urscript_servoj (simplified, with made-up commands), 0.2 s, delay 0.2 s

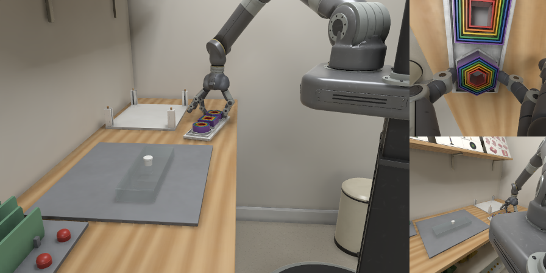R joints 45 60 22 83 -38 46 -34, 618 -313 49, 5 1 -100, 99 14 6, 66, tips 0 -46 176, 30 108 169, 0 43 178, -30 109 169. Torso joints 842. Camera -11 1010 472, 43 -83 -35, -89 -46 -1
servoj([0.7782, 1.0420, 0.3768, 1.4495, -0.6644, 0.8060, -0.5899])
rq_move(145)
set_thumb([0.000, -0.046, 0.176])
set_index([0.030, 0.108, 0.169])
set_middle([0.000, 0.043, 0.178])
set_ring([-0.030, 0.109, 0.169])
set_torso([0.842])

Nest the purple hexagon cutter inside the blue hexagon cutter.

servoj([0.7785, 1.0400, 0.3765, 1.4532, -0.6642, 0.8032, -0.5880])
rq_move(137)
set_thumb([0.000, -0.049, 0.176])
set_index([0.030, 0.109, 0.169])
set_middle([0.000, 0.046, 0.178])
set_ring([-0.030, 0.108, 0.169])
